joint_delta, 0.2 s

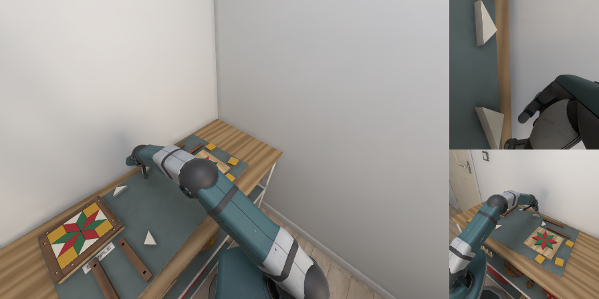R joints -56 55 61 16 -44, 505 641 57, 50 0 -86, 1 100 1, 15, tips 15 25 124, 15 68 125, 6 43 74. Torso joints 546. Base. Camera 21 178 680, 71 4 -71, 6 -100 0

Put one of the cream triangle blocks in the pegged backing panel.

R500534425590614501t500500500i500500501m500500500 B500500500
